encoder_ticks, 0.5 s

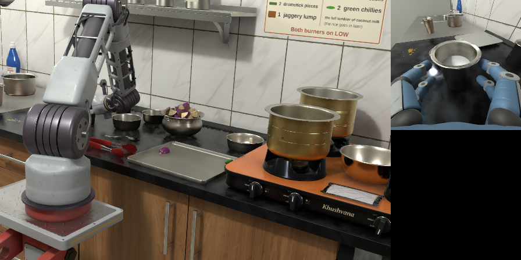R joints -22 42 111 116 55 -64, 857 421 66, 27 90 -34, 96 -28 0, 89, tips 18 -54 147, 18 51 147, -18 52 146, -18 -51 147. Torso joints 336. Camera -476 -845 509, 83 49 -27, 53 -85 6
1798,2522,3306,3367,2674,1323,89,18,-54,147,18,51,147,-18,52,146,-18,-51,147,336

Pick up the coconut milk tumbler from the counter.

1780,2541,3280,3382,2663,1325,76,18,-47,147,18,45,147,-18,45,146,-18,-46,147,336
